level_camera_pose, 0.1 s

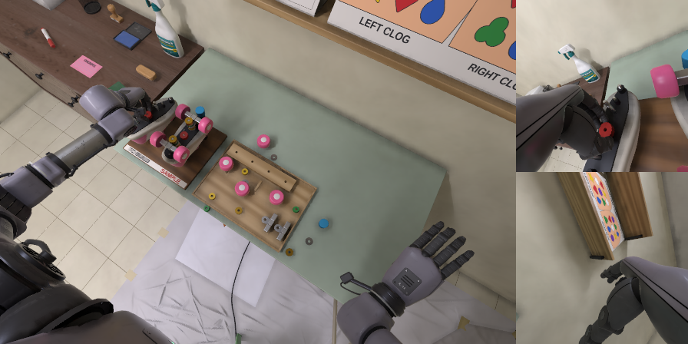R 369 570 44, 82 44 37, 18 -80 57, 96, tips 15 -12 123, 26 105 124, 5 106 125, -16 106 122, -40 102 103. L -376 727 496, 1 100 0, -2 0 -100, 22, tips 15 -25 124, 22 -63 126, 5 -61 125, -11 -40 65, -27 -38 58. Base. Head 33 69. Camera 869, 0 93 36, 100 0 0
R592642261582544537518420557096t500500500i500500500m500500500r500500500l500500500 L406682374501600500498500400022t500500500i500500500m500500500r500500500l500500500 B500500500 E500500

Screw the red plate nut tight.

L406681374501600500521500402023i500499500m500499500 E499500
